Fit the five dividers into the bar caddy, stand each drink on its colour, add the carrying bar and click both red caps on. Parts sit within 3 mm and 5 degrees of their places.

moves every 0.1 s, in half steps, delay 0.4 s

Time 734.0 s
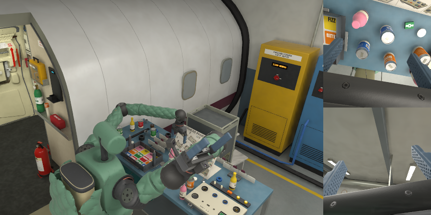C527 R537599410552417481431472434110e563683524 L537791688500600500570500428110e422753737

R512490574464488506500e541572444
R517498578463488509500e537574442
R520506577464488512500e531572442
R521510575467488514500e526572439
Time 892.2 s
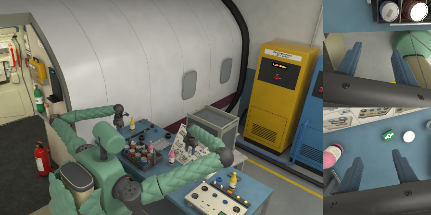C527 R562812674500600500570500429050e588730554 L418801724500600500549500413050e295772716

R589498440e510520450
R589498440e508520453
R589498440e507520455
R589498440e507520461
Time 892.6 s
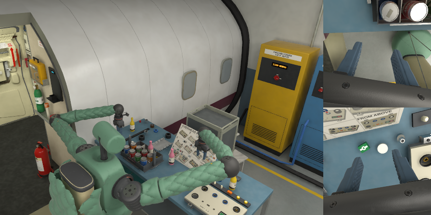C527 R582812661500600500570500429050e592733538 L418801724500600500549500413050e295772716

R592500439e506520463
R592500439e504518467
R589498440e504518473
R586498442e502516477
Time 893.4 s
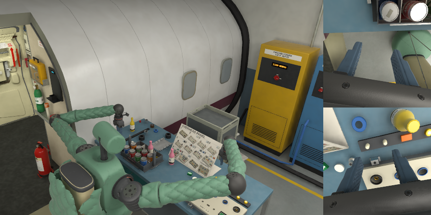C527 R622813635500600500570500429050e594740513 L418801724500600500549500413050e295772716

hold
hold
hold
hold
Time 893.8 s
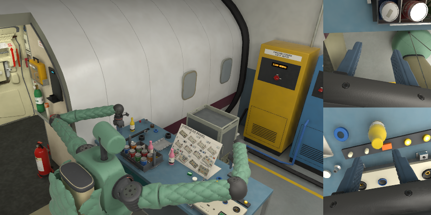C527 R635813627500600500570500429050e594742508 L418801724500600500549500413050e295772716

hold
R504510502
R506526505
R507540508
R509546509
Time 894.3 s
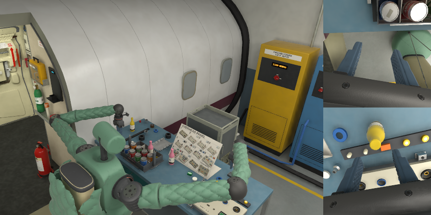C527 R635813627500600500570500429050e594743507 L418801724500600500549500413050e295773716

R507540503e507518527
R502530496e504510520
R497514497
R497506497
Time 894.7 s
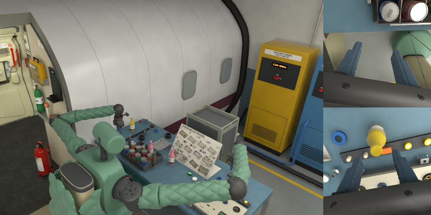C527 R636818629500600500570500429050e595745510 L418801724500600500549500413050e295773716

hold
hold
R501498498500500500460
R501498498500500500460
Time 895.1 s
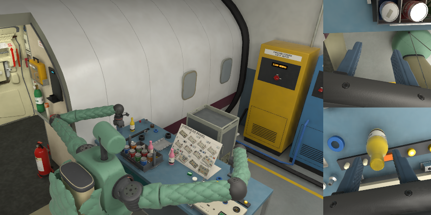C527 R637826630500600500570500429050e596747511 L418801724500600500549500413050e295772716

R500498496500500500460
R500498496500500500473
hold
hold
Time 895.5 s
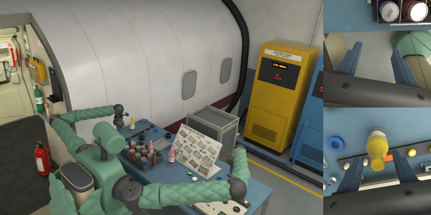C527 R637826630500600500570500429049e596747511 L418801724500600500549500413050e295772716

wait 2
R499474497
R497448497
R490418502e495474511
R477404507e493466515
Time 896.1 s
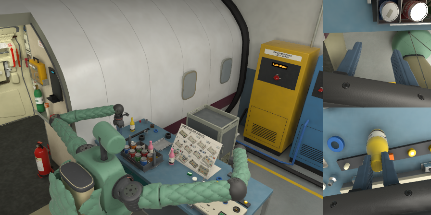C527 R637826630500600500570500429016e596747511 L418801724500600500549500413050e295772716

R453412516e493464516
R428430522e494470519
R413448526e494474519
R402460526e494476522
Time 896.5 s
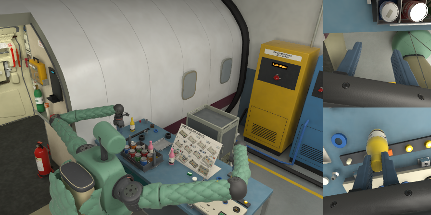C527 R637817630500600500570500429016e595744510 L418801724500600500549500413050e295772716

R401472523e496480523
R400476522e496482523
R398480521e496482527
R396484521e496482533
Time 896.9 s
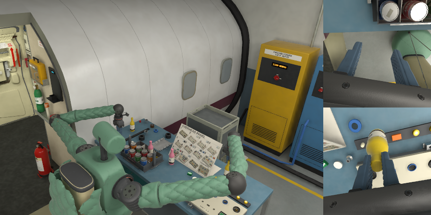C527 R622801635500600500570500429016e593736511 L418801724500600500549500413050e295772716

R397486523e496482538
R396490525e495482544
R400492527e495482550
R399492533e493480558
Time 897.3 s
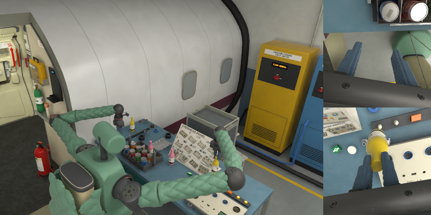C527 R600796640500600500570500429016e592731514 L418801724500600500549500413050e295772716

R404492537e492480567
R404494542e490482575
R409496546e488484580
R407496554e483482589
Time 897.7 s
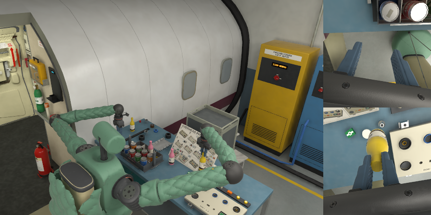C527 R577794646500600500570499429016e590726521 L418801724500600500549500413050e295772716

R412496559e480484596
R417498561e477488597
R420498565e474492600
R424498566e470494600
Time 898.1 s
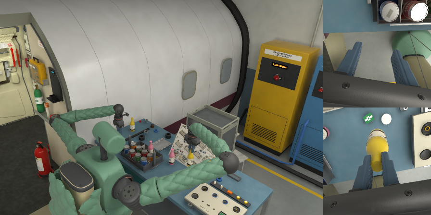C527 R556794656500600500570500429016e588721534 L418801724500600500549500413050e295772716

R426498572e466496603
R426498572e462500603
R427498572e458502602
R427500574e455506603
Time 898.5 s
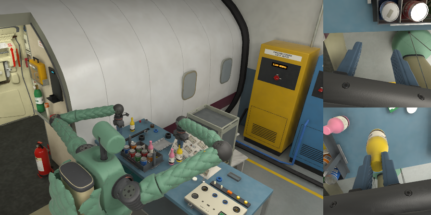C527 R537794670500600499570500429016e582717554 L418801724500600500549500413050e295772716

R429502573e452508601
R427504572e448512599
R428506566e447516592
R431510559e448518586
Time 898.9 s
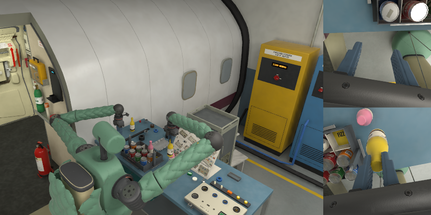C527 R520795687500600499570500429016e574715575 L418801724500600500549500413050e295772716

R446514541e460520568
R462514525e472520551
R483508508e484516530
hold
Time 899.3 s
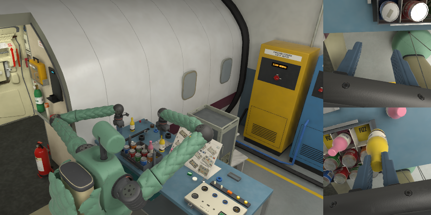C527 R504797704500600499570500429016e563715594 L418801724500600500549500413050e295772717

hold
hold
R498514499
R498534499
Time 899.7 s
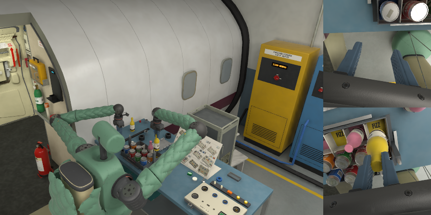C527 R495800711500600500570500429016e557717603 L418801724500600500549500413050e296772717

R501552498
R502562496e502540525
R502568496e499540526
R500562496e499540526
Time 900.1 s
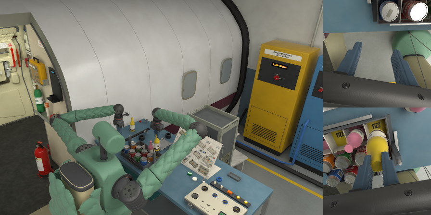C527 R495802711500600500570500429016e557718603 L418801724500600500549500413050e295772717

R500550496e498538523
R500534496e498530519
R499520497e497524516
R499508497502500501517e496518514
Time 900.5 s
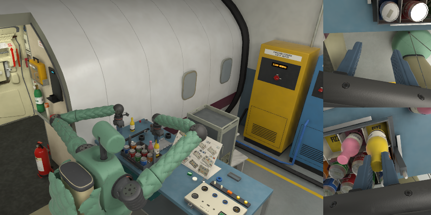C527 R496815711500600500570500429016e558724606 L418801724500600500549500413050e296772717

R499502497
hold
hold
hold
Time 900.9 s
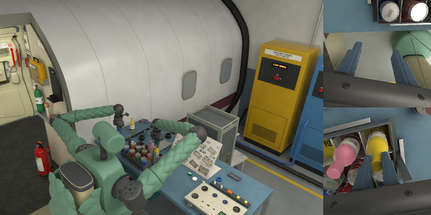C527 R495825711500600500570500429016e559729608 L418801724500600500549500413050e295772717

hold
R502474496 L502500519
R502452490 L507502543
R506442463e509474476 L510504569
R510446430e523470455 L513508587
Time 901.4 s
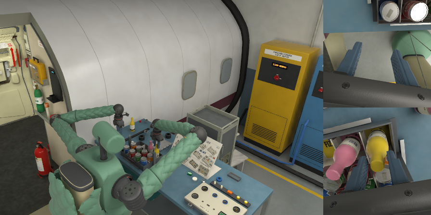C527 R495825711500600500570501429033e559729608 L418801724500600500549500413050e295773717

R516458406e532472440 L512508594
R520472395500500500527e535476433 L515510597
R518478394 L515510597
R515480395 L512510598e541500525
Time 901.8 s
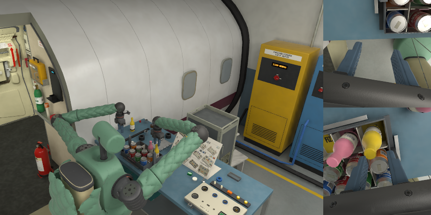C527 R496816706500600501570501429033e560725604 L420803736500600499549499413050e297773718

R516480393 L512510600e543500526
R518480394 L513508596e547502528
R518480394 L513508596e550504530
R519478392 L514508599e558504533
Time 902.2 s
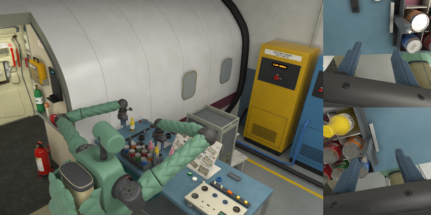C527 R500810684500600501570501429060e569717587 L423805758500600499549499413050e303773722

R517480396 L514508594e558504531
R517480396 L515510597e563500531
R515480399 L515508597
R515480406498500499500 L514508599
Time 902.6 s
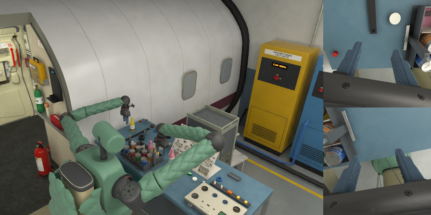C527 R504806661500600501570501429060e576713567 L426808780500600499549499413050e311773727

R513484424e510502439 L513508592
R509490447e505502460 L512508585
R503492470 L510506570
R501496489 L506504549
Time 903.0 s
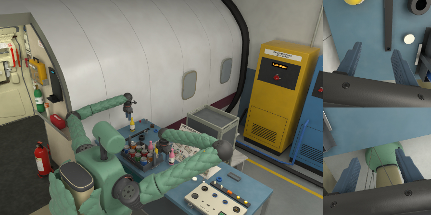C527 R508802639500600501570501429060e581712545 L429811802500600499549499413050e322773733

L504500526
hold
hold
hold
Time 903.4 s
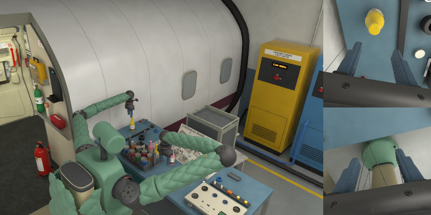C527 R510801630500600500570500429060e583711533 L431813820500600499549499413050e334774738

hold
hold
hold
R501500498 L501496498
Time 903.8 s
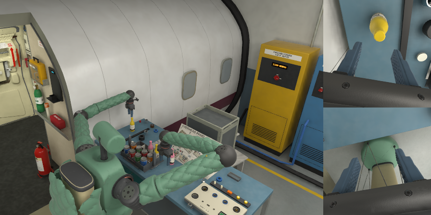C527 R509801630500600500570500429060e583711533 L431813822500600500549500413050e336774739

hold
hold
hold
L504510500
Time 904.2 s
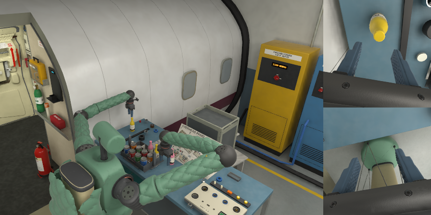C527 R510801630500600500570500429060e583711533 L431814822500600500549500413050e336774739

L512524503
L515536505
L515540505
L508538502
R499496497 L503526499
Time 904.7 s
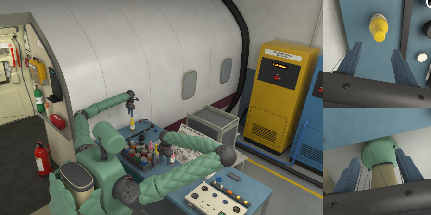C527 R510801630500600500570500429060e583711533 L432815822500600500549500413050e337774739

L500514496
L500506496
hold
hold
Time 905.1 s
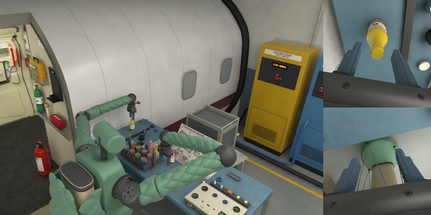C527 R510801630500600500570500429060e583711533 L435824824500600500549500413050e339777740

L500494496500500500460
L500494496500500500460
L499496497500500500460
L499496497500500500464
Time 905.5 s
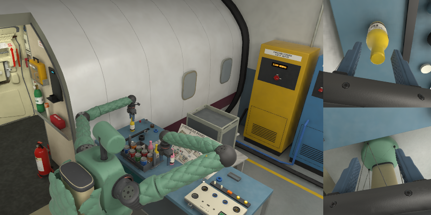C527 R510801630500600500570500429060e583711533 L435827824500600500549500413050e339778740

hold
hold
hold
hold
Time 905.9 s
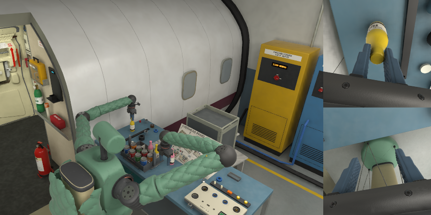C527 R510801630500600500570500429060e583711533 L435827824500600500549500413023e339778740

L500474496e519490506
L501450494
L505420485
L511406472
L519410449
L528426429
L531450417e504490502
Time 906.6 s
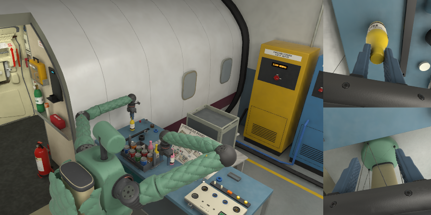C527 R510801630500600500570500429060e583711533 L435822824500600500549500413022e339776740

Re503506512 L537464409e502490501
L537482405e504498502
L538492403e506506501
L539494401e507500503
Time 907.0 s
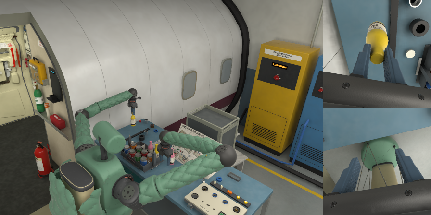C527 R510801630500600500570500429060e583711533 L439805814500600500549500413022e338772739

L539496401
L540494402
L539500401
L539496401
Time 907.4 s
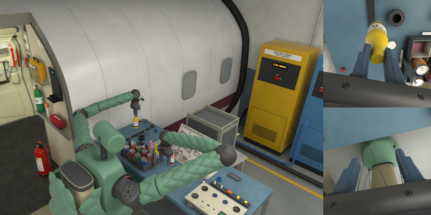C527 R510801630500600500570500429060e583711533 L447800794500600500549500413022e335770738

L538496403e527500508
L538496403e529496509
L538496403e537496510
L539496406
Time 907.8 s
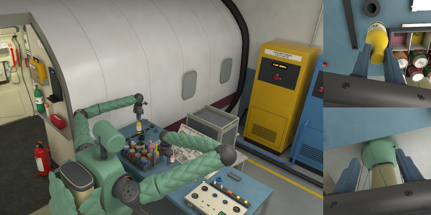C527 R510801630500600500570500429060e583710534 L455800773500600500549500413022e336771739

L536496411
L527496431
L519496449
L508496473
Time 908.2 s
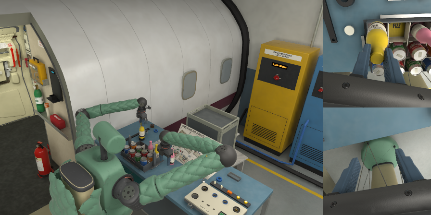C527 R510801630500600500570500429060e583711533 L464800752500600500549500413022e340770740

hold
hold
hold
L501512498
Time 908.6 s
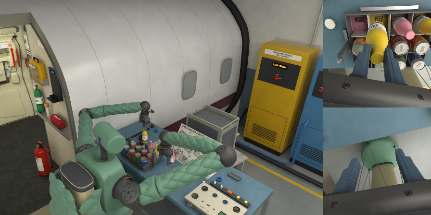C527 R510801630500600500570500429060e583711533 L470800737500600500549500413022e346770741

L502534496
L501552498
L499562497e502520501
L499564497e504518502
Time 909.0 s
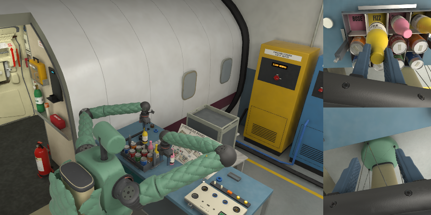C527 R510801630500600500570500429060e583711533 L470800736500600500549500413022e347770742

L500562496
L500552496502500501500
L500534496
L501520498
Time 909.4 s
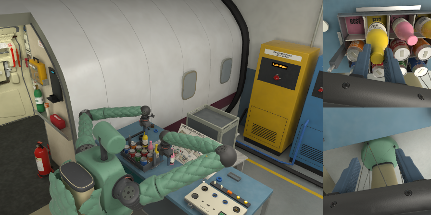C527 R510801630500600500570500429060e583711533 L471812737500600500549500413022e345774741

L499510497500500500511
hold
hold
hold
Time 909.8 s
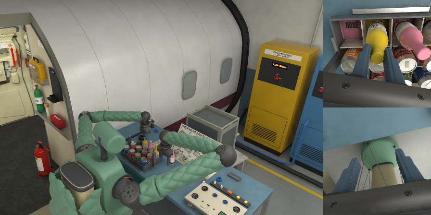C527 R510801630500600500570500429060e583711533 L471824736500600500549500413022e345777741

hold
hold
L502474496
L504452495
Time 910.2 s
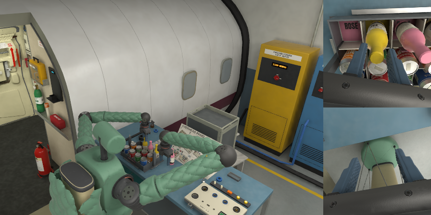C527 R510801630500600500570500429060e583711533 L470826736500600500549500413033e344778741

L522440481
L543440463e561482515
L563456448e581482515
L576478440500500500517e592492516
L581492438e597502514
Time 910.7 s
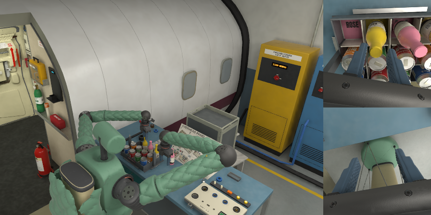C527 R510801630500600500570500429060e583711533 L471819736500600500549500413033e345777741

L582494436e603504510
L579498437e603504505
L577500438e603502501
L577500438e600502497
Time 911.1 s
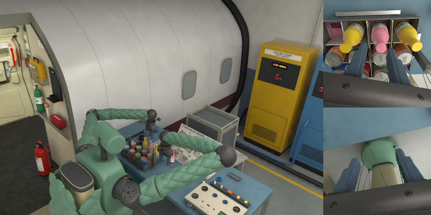C527 R510801630500600500570500429060e583711533 L486812725500600500549500413033e360773744

L578500439e602506494
L578500439e596506491
L573500441e596504487
L556500455e574504488
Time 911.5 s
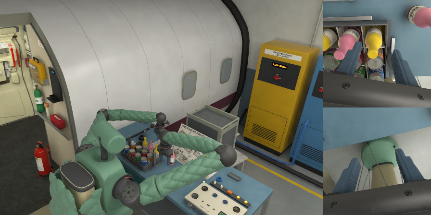C527 R510801630500600500570500429060e583711534 L504812712499600500549500413050e381773746

L538496469
L518498484
L503496493
hold
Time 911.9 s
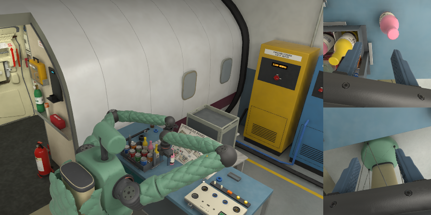C527 R510801630500600500570500429060e583711534 L520813700499600500549500413050e401772744

hold
hold
hold
hold
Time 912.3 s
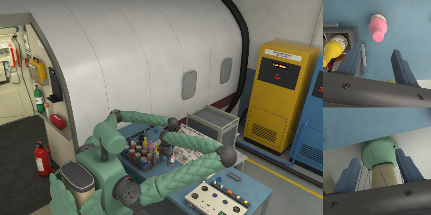C527 R510801630500600500570500429060e583711533 L524813697500600500549500413050e408772743

L498496499
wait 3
L504512502
L509526504
L511538505
L511542505
